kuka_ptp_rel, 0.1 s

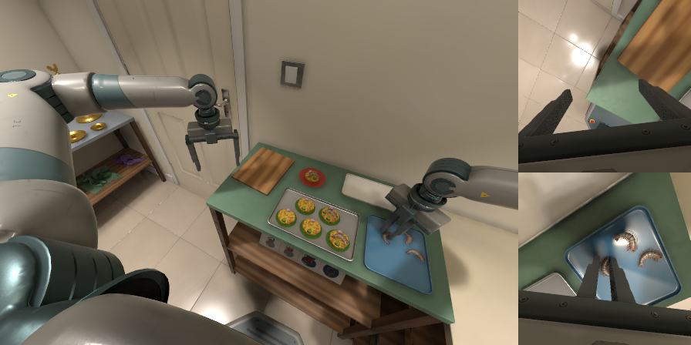R joints 99 43 -116 112 -92 69 -70, 554 -233 19, 0 0 -100, -67 -74 0, 19. L joints 104 64 -105 117 94 -85 87, 518 368 122, 0 0 -100, 57 -82 0, 128. Torso joints 702. Base. Camera 130 34 579, 64 29 -71, 41 -91 0

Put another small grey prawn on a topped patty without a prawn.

R: GRIP(11.8)
